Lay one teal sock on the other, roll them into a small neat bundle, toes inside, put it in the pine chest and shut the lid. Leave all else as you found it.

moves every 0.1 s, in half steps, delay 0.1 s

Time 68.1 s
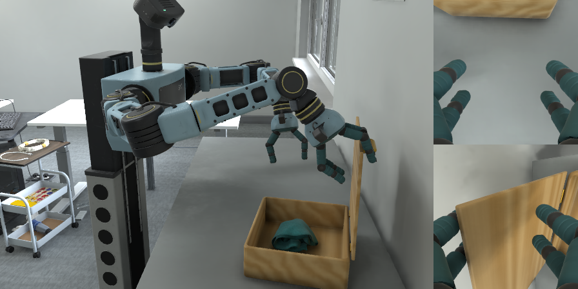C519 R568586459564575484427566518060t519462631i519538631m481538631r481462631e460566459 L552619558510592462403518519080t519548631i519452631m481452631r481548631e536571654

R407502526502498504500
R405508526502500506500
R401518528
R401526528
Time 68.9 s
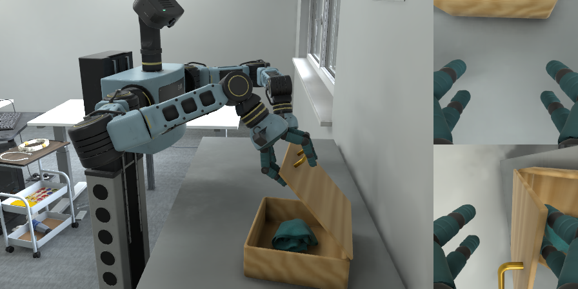C519 R539592466562577484426564519061t519462631i519539631m481538631r481462631e434570454 L552619558510592462403518519080t519548631i519452631m481452631r481548631e536571654

R434592519
R440592516502500504500
R446590516502500504500i500498500m500499500
R452586515
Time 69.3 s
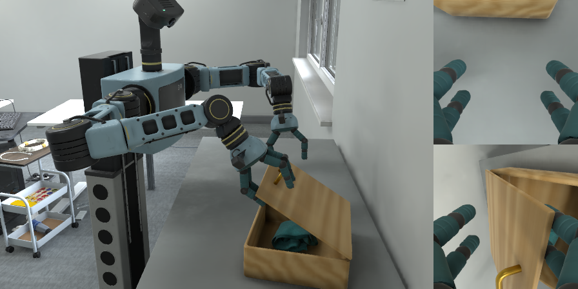C519 R529606469561578485425563519060t519462631i519539631m481539631r481462631e422572455 L552619558510592462403518519080t519548631i519452631m481452631r481548631e536571654

R460580512502500504500
R466574512
R470568510
R473562509
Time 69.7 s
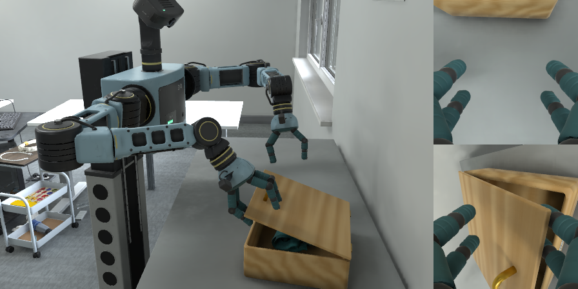C519 R522619470560579485424562519060t519462631i519538631m481538631r481462631e416572456 L552619557510592462403518519080t519548631i519452631m481452631r481548631e536571654

R475556508499500503500
R479552507
R485546506
R492540506501500502500
